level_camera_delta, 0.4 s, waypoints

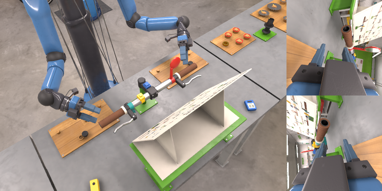R -266 821 533, 89 41 -19, -44 87 -22, 53. L 169 822 865, -3 42 -91, -30 -87 -39, 53. Base. Camera 973, -5 79 61, 100 6 0

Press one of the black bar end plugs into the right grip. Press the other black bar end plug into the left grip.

R464512503478500544500 L511513544539496469500 B500500500
